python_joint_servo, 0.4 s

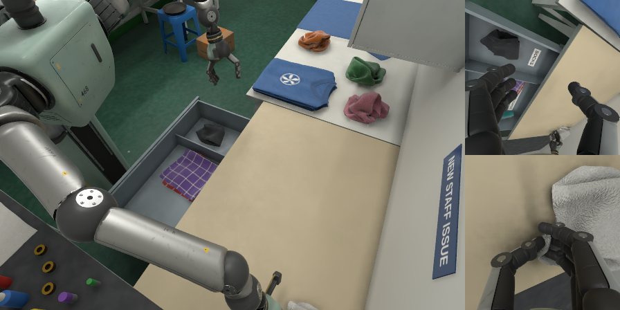R joints 85 36 -116 37 -48 9 121, 744 -513 797, 35 -14 -93, 87 -32 38, 3, tips 0 -5 141, 23 3 143, 0 16 146, -23 8 144. L joints 122 70 -121 126 -65 3 -34, 483 294 952, 25 -20 -95, 97 5 25, 80, tips 0 49 145, 23 -48 147, 0 -48 147, -23 -48 147. Torso joints 697. Base. Camera 678 -547 1592, -13 57 -81, 99 17 -4
right.servo_j([1.478, 0.631, -2.016, 0.641, -0.846, 0.148, 2.107])
right.gripper.move(0.003)
right.move_thumb(0.000, -0.005, 0.141)
right.move_index(0.023, 0.003, 0.143)
right.move_middle(0.000, 0.016, 0.146)
right.move_ring(-0.023, 0.008, 0.144)
left.servo_j([2.132, 1.227, -2.112, 2.191, -1.142, 0.048, -0.591])
left.gripper.move(0.080)
left.move_thumb(0.000, 0.049, 0.145)
left.move_index(0.023, -0.048, 0.147)
left.move_middle(0.000, -0.048, 0.147)
left.move_ring(-0.023, -0.048, 0.147)
torso.move(0.697)
base.move(0.000, 0.000, 0.000)

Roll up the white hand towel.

right.servo_j([1.481, 0.700, -1.990, 0.775, -0.795, 0.043, 2.137])
right.gripper.move(0.000)
right.move_thumb(0.000, 0.009, 0.134)
right.move_index(0.023, -0.001, 0.142)
right.move_middle(0.000, 0.000, 0.142)
right.move_ring(-0.023, 0.002, 0.142)
left.servo_j([2.131, 1.227, -2.112, 2.190, -1.142, 0.048, -0.592])
left.move_thumb(0.000, 0.050, 0.145)
